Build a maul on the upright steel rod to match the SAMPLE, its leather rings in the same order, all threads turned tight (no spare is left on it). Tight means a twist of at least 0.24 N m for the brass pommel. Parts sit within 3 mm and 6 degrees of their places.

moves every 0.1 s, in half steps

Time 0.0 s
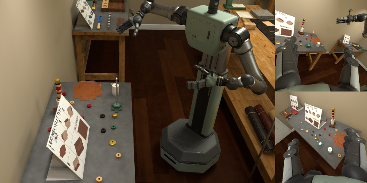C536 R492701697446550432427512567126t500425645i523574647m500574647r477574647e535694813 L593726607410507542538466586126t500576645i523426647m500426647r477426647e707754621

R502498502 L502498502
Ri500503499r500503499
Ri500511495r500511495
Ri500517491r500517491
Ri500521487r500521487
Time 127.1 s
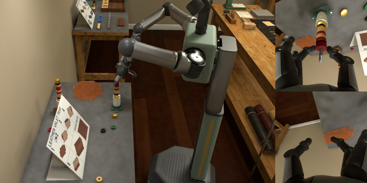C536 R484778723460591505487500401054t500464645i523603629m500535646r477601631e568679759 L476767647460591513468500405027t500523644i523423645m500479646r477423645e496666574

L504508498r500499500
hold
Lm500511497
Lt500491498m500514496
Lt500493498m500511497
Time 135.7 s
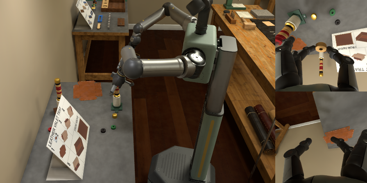C536 R484777723460591505487500401054t500464645i523603629m500535646r477601631e568679759 L472758610463592511471500404028t500523644i523422645m500478646r477422646e502668533

L510458596500516500500e477466581
L512460592500516500500e483474579
L509458590502516500500e489476574
L509462586502514500500
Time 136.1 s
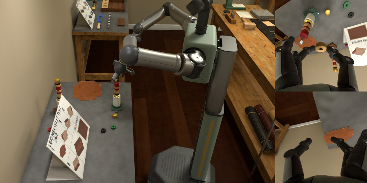C536 R484778723460591505487500401054t500464645i523603629m500535646r477601631e568679759 L475749631465593515460500408028t500523644i523422645m500478646r477422646e499662550

L509466578502512500500
L508482562500510500500
L506500544500506500500
L505510526
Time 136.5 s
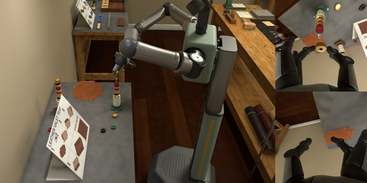C536 R484778723460591505487500401054t500464645i523603629m500535646r477601631e568679759 L476745646467593517453500412028t500523644i523422645m500478646r477422646e498660563

L502512510
L502512500
L502510496
L504506496
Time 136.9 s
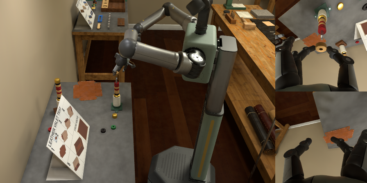C536 R484778723460591505487500401054t500464645i523603629m500535646r477601631e568679759 L476748647467593518453500412028t500523644i523422645m500478646r477422646e497661564

L502502498
L502502498
hold
hold
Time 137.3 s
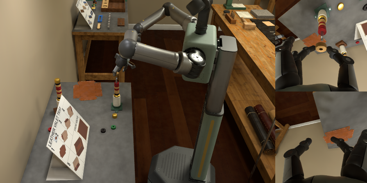C536 R484778723460591505487500401054t500464645i523603629m500535646r477601631e568679759 L476749647467593518453500412028t500523644i523422645m500478646r477422646e497662564

hold
L502510494
L504520492
L504522494
L504516496
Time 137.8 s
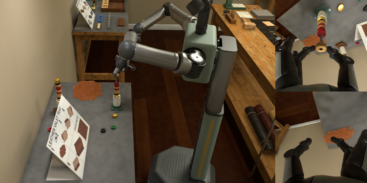C536 R484778723460591505487500401054t500464645i523603629m500535646r477601631e568679759 L476752647467593518453500412028t500523644i523422645m500478646r477422646e496664564

L502512496
L502508496
L502506498
L502504498
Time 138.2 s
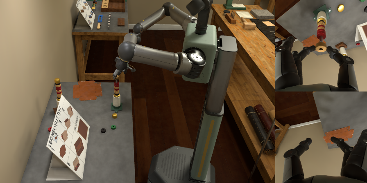C536 R484778723460591505487500401054t500464645i523603629m500535646r477601631e568679759 L476755646466593518453500412028t500523644i523422645m500478646r477422646e496666564

L502502498
hold
hold
L502510498
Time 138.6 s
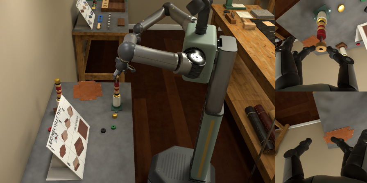C536 R484778723460591505487500401054t500464645i523603629m500535646r477601631e568679759 L476755647466592518453500412028t500523644i523422645m500478646r477422646e496666564

L502522498
L502534498e496516506
L502540496
L502530498
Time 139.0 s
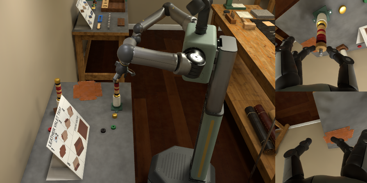C536 R484778723460591505487500401054t500464645i523603629m500535646r477601631e568679759 L476763646467593518453500412028t500523644i523422645m500478646r477422646e495669565

L504516498
L504506498
hold
L502500496m500511497r500500499
Lt500492498m500513496
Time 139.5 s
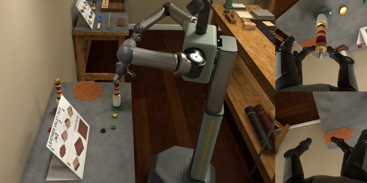C536 R484778723460591505487500401054t500464645i523603629m500535646r477601631e568679759 L477764646466592518453500412028t500524644i523422645m500478646r477423645e495671566

Lt500490497m500515495
Lt500492497m500513496
Lt500497499m500504499
L502500498500498500500t500501500m500499500r500500501
L502500498500496500500
L504498496t500501500m500499500
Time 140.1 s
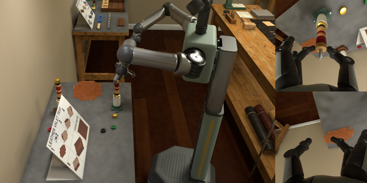C536 R484778723460591505487500401054t500464645i523603629m500535646r477601631e568679759 L477764646466593517455500411030t500525644i523422645m500476646r477422645e495671566

L520494489t500501500m500499500
L537490477t500504500m500497500r500501500
L548492458500502500500t500508500i500492496m500493500r500492496
L548502442t500511500i500486493m500490500r500487493
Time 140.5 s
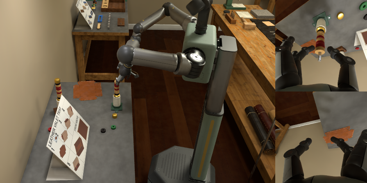C536 R484778723460591505487500401054t500464645i523603629m500535646r477601631e568679759 L483763642466593517454500411037t500528645i523421644m500473646r477421645e495670562

L517526427500498500500i500486492r500486492e504512440
L479548419500494500500i500487491r500487492e505530430
L461558417500494498500i500488491m500498501r500489492e509540426
L459562416500492498500r500490492e515542421
